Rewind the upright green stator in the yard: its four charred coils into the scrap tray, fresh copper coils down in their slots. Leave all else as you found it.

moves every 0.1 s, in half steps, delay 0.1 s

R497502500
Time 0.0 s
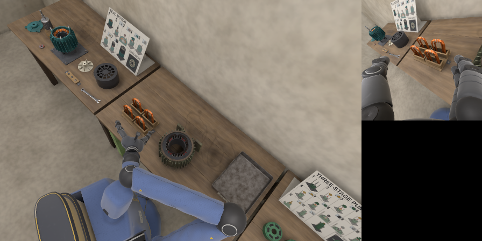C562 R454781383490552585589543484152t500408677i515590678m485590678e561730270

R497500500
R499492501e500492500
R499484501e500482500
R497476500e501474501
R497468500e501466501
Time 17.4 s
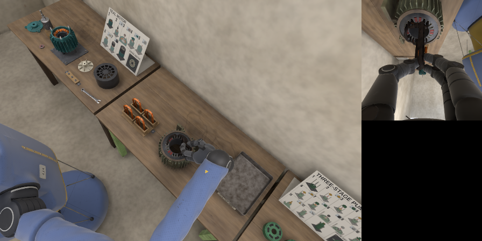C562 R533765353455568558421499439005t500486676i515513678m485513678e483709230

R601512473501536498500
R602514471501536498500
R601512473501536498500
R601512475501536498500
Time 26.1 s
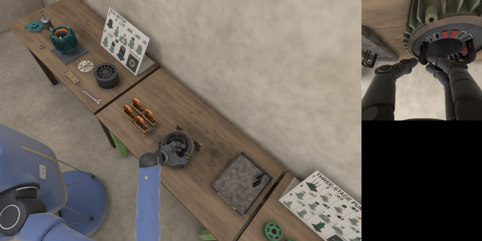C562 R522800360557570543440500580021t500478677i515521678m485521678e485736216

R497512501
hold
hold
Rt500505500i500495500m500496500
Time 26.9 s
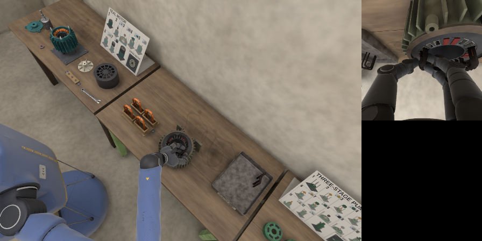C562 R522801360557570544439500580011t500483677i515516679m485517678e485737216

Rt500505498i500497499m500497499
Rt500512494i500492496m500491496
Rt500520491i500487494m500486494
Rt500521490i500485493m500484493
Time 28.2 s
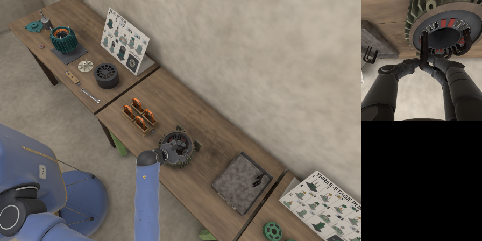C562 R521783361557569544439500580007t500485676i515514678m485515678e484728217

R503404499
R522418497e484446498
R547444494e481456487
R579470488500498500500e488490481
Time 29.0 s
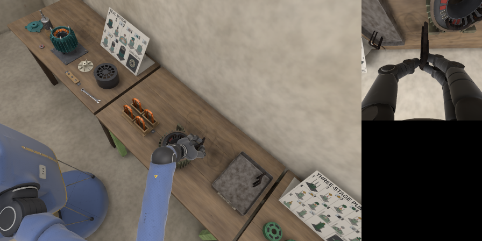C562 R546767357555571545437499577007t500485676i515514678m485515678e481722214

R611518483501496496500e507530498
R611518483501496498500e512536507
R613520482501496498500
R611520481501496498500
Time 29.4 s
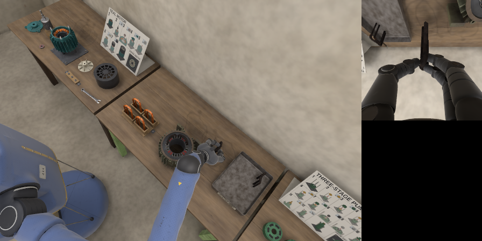C562 R569771354553571547434499575007t500485676i515514678m485515678e483728216

R613518482501496496500
R611518483501496496500
R608518484501496498500e517512536
R601516486e515506540
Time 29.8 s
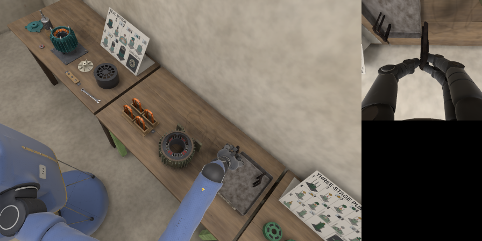C562 R596775349551570549431499573007t500485676i515514678m485515678e487731222

R588514487501498498500e515506540
R564512489
R539506493
R516502497
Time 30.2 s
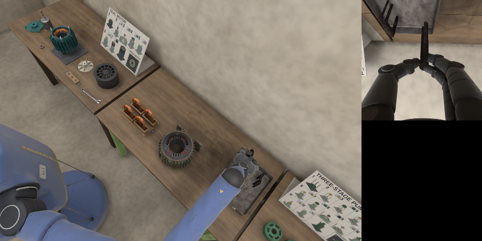C562 R610778347551570550430499572007t500485676i515514678m485515678e489731229

hold
hold
hold
R495508502501500498500
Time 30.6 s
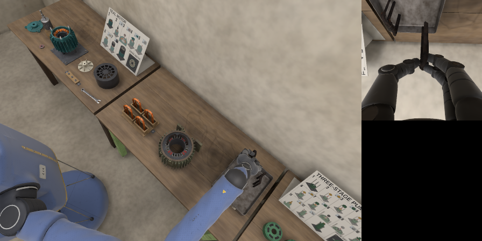C562 R611778347551570550431500572007t500485676i515514678m485515678e489732230

R497520503
R497540501501500498500
R497558501501500496500
R497578501
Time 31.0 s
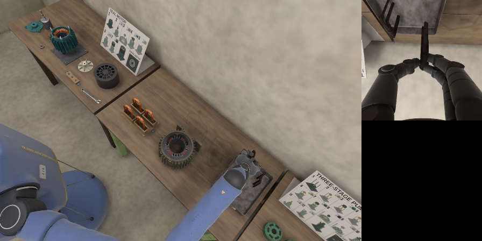C562 R611784348552569550431500572007t500485676i515514678m485515678e490736228

R497588503503500499500e500542487
R497586503e501536492
R496578499
R496560499
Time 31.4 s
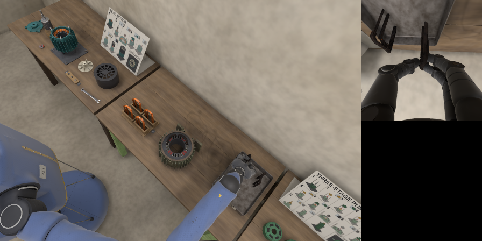C562 R611802348553568551431500572007t500485676i515514678m485515678e490744226

R497544501
R497526501
R497518501t500514494i500488495m500488496
Rt500505498i500496498m500496498
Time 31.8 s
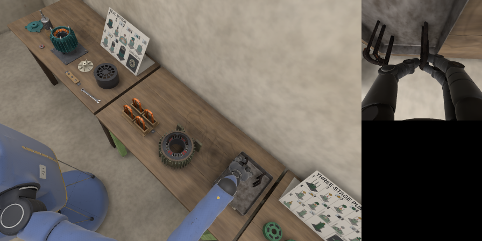C562 R611810348553568551431500572007t500485676i515514678m485515678e490748226

Rt500499500i500501500m500501500
Rt500498500i500502500m500502500
Rt500497500i500503500m500503500
Rt500496500i500504500m500504500
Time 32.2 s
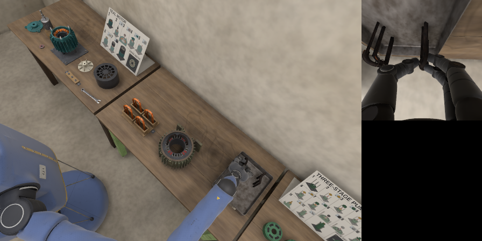C562 R611811348553568551431500572013t500482677i515517678m485518678e490748226

Rt500493500i500507500m500506500
Rm500504500
hold
Rt500499500m500501500
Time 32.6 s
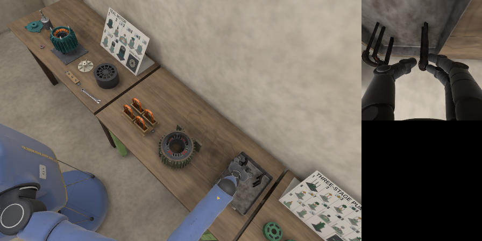C562 R611811348553568551431500572025t500475677i515523678m485523678e490748226

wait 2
R498488499
R497472501
R496446501
R490428503t500503500i500497500m500497500
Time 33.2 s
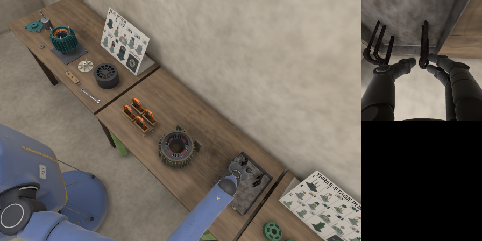C562 R611808348553568551431500572026t500475677i515523678m485523678e490746226

R474422507500498500500t500504499i500497499m500498499e494464493
R452428514500496500500t500502500i500498500m500498500
R427446520498496499500t500504499i500497499m500497499
R405466527498494499500t500500501i500499500m500499500
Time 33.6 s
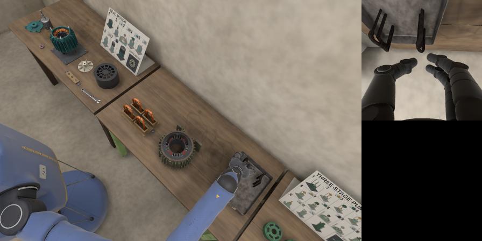C562 R605792349552568552430500571020t500478676i515521678m485521678e488739222

R392480533499492502500
R390482532499492502500m500501501e487490472
R390486532499492502500e487486476
R390486532499494502500
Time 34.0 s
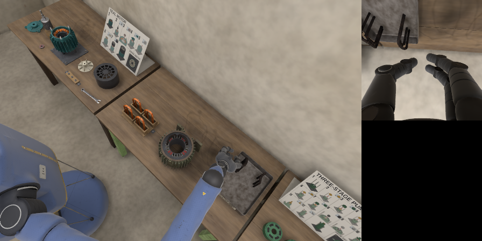C562 R583788356550568554426501568020t500478677i515520678m485521678e485737216

R392490533499494502500t500500499
R390486534499492502500
R390486534499492502500
R390486532499492502500e496488494
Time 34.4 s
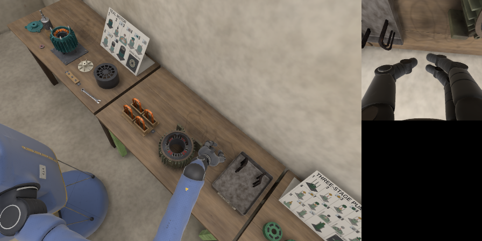C562 R560785362547568555424500565020t500478676i515520678m485521678e483736213

R390486532499492502500e496482499
R390488532499492502500
R390488532499492502500
R390486532497492501500
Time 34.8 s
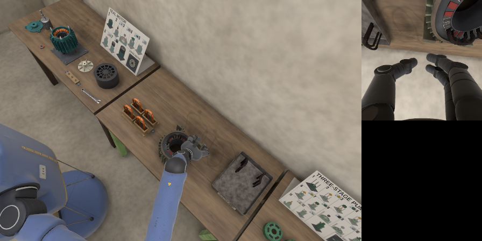C562 R538782368545569558421500561020t500478676i515520678m485521678e483733213

R390488532497492501500
R390490534499492502500e505478521
R392496533500492500500e506478525
R397506531500494500500e507482526
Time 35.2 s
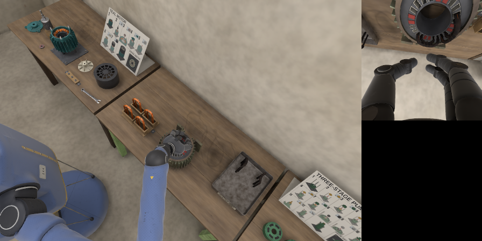C562 R516780374542569559418500557020t500478676i515520678m485521678e484729217

R418528525499494502500
R446542519
R474544507
R489532502
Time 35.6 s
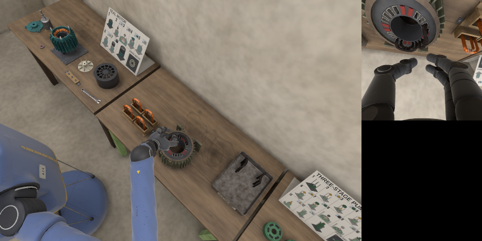C562 R502786379540569560416500555020t500478676i515520678m485521678e486730221

R496518501
hold
hold
hold
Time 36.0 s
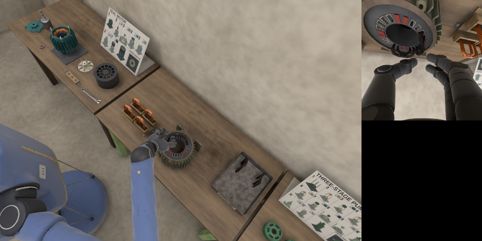C562 R501789379539569560416500554020t500478676i515520678m485521678e486731221

R497506501
R499516502
R499528504
R499536504
R497538503e503518499
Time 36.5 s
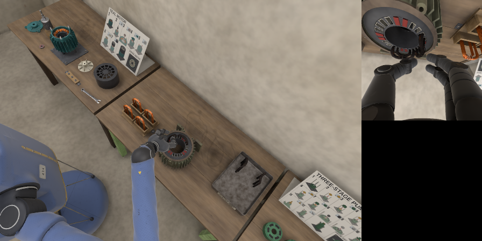C562 R501793379539569560416500554020t500478676i515520678m485521678e487734222

R497538501e501518496
R498530499e501514498
R498522499
hold
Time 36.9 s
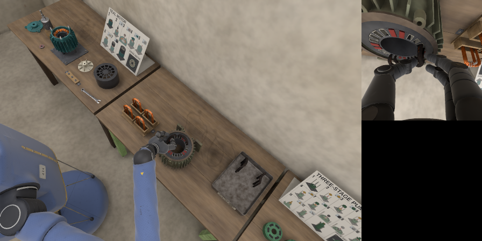C562 R501800379539569560416500554020t500478676i515520678m485521678e487737221

R496504501
Ri500501501
R497502501t500504501i500497501m500495500
Ri500497501
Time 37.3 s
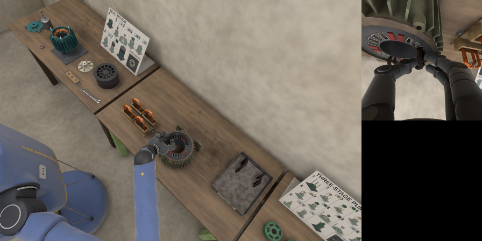C562 R501801379539569560416500554018t500479676i515518678m485520678e487737221

Rt500505500i500496500m500494500
Rt500506500i500495500m500494500
Rt500506500i500495500m500494500
Rt500501500i500499500m500499500
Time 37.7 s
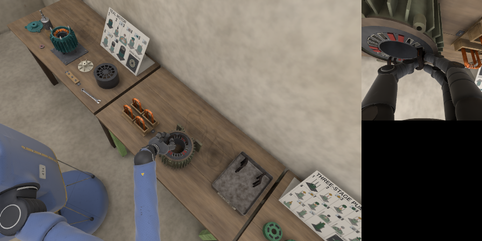C562 R501801379539569560416500554008t500484677i515515679m485514679e487737221

Rt500507496i500495497m500494497
Rt500515493i500489495m500489495
Rm500489495
Rt500514494m500489496
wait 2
R497486501
R497470501
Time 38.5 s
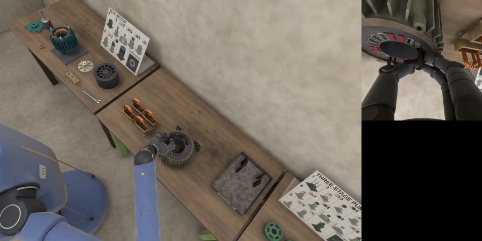C562 R501801379539569560416500554005t500485676i515514678m485513678e487737221

R497448501t500514494i500489496m500488495
R496430501m500489495
R496414501t500515493i500488496m500487495e491452501
R497410501t500517492i500486495m500486494e490448505
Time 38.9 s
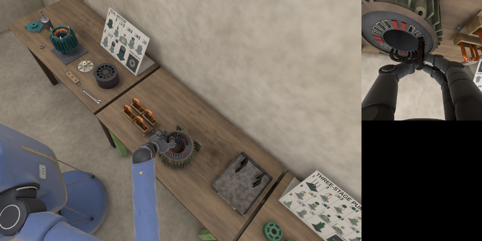C562 R501790379539569561416500554005t500485676i515514678m485513678e486730221

R497404501t500519491i500485494m500485494e489448502
R503406499e487452500
R520418486500502500500
R541440470498504499500
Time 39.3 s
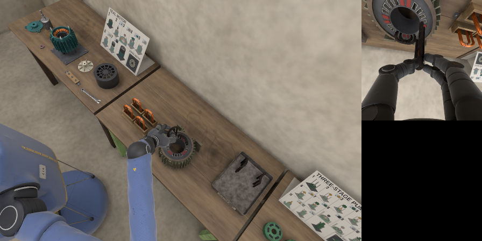C562 R502770379539569561416500554005t500486676i515513678m485513678e483721221

R567470452498508499500
R583488441500510500500
R592504434500510500500e482528444
R591510433501508498500e479526446
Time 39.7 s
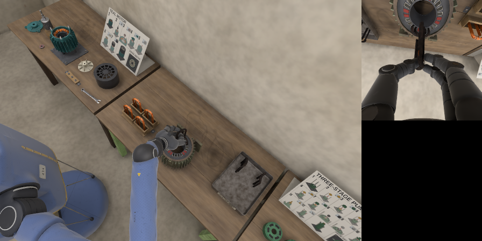C562 R517765368542570558419500559005t500486676i515513678m485513678e480724212

R591512433501510498500e480526450
R592512434501510498500e484528458
R592512434500510500500e486528463
R590514435500510500500e486522467
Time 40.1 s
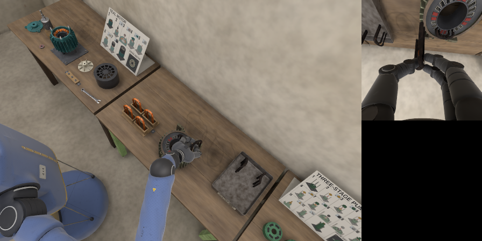C562 R539768353546570555423500564005t500486676i515513678m485513678e477729203

R590514435501510498500e487520472
R590510435499510497500e488518474
R591510433499510497500e490518479
R592512434501510498500e492516482
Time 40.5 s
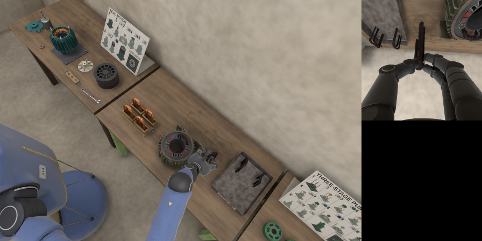C562 R557770341549570552427500568005t500486676i515513678m485513678e475732198

R592512436501512498500e494512487
R590512435501512498500e498514493
R591512433499510497500e499512496
R591510433499510497500e501508498
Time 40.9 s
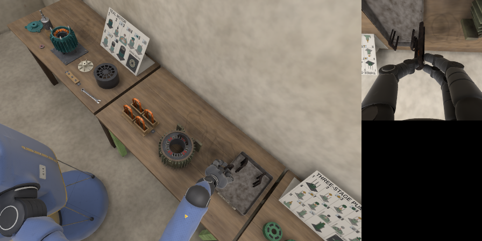C562 R576773327552570549432500573005t500486676i515513678m485513678e474735196

R592510434501510498500e503506503
R589510437501510498500e507506509
R581512440501510498500e507506509
R570508449499508497500
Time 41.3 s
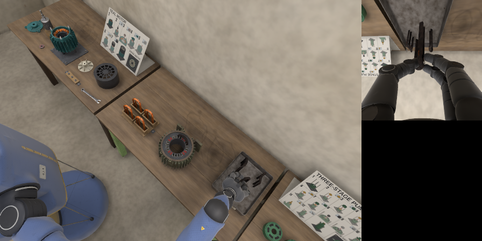C562 R596776313555570546437500577005t500486676i515513678m485513678e475736197

R552506462499506497500
R532502478501504498500
R512498491501504498500
hold
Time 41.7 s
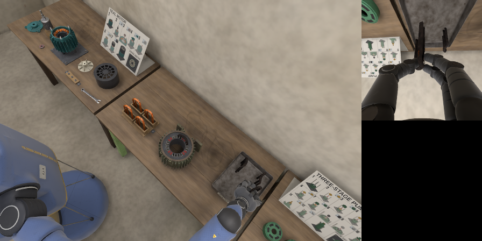C562 R606778306557570544439500579005t500486676i515513678m485513678e476736199

hold
hold
R497508501
R497520501
